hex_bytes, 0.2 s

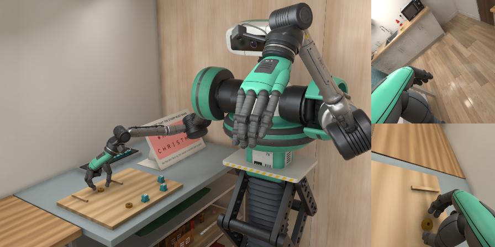R -360 685 1430, 1 100 0, -95 0 -31, 35, tips 15 22 124, 24 72 125, 6 72 125, -10 40 66, -21 39 60. L 121 233 701, 0 100 0, 61 0 79, 96, tips 15 12 123, 21 -106 124, 4 -106 125, -13 -107 122, -28 -104 102. Base. Camera 728, -1 29 96, 100 3 0

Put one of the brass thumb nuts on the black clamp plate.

7FB803868800800800A17800800800800800800800800800800800800800800800800800800800800800000800800800800800800800800800800800800800800800800800800
